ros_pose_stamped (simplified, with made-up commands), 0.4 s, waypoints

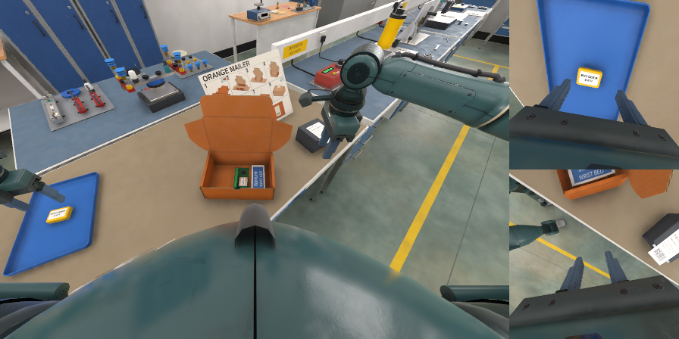R 450 -194 1013, 0 0 -100, 100 -2 0, 40. L 348 632 888, 2 -1 -100, 30 -95 2, 82. Base. Head 0 52. Camera 104 0 1359, 62 0 -79, 0 -100 0
right_pose: {position: {x: 0.4502, y: -0.1943, z: 1.0134}, orientation: {x: -0.714, y: -0.700, z: 0.000, w: 0.003}}
right_gripper: {position: 0.0399}
left_pose: {position: {x: 0.3477, y: 0.6325, z: 0.8879}, orientation: {x: 0.989, y: 0.150, z: 0.011, w: 0.008}}
left_gripper: {position: 0.0824}
base: {forward: 0.0000, left: 0.0000, turn_left: 0.000}
head: {pan: 0.002, tilt: 0.907}

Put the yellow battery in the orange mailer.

right_pose: {position: {x: 0.4506, y: -0.1948, z: 1.0137}, orientation: {x: -0.714, y: -0.700, z: 0.000, w: 0.003}}
right_gripper: {position: 0.0406}
left_pose: {position: {x: 0.3408, y: 0.6425, z: 0.8839}, orientation: {x: 0.988, y: 0.153, z: 0.012, w: 0.006}}
base: {forward: -0.0001, left: -0.0001, turn_left: 0.000}
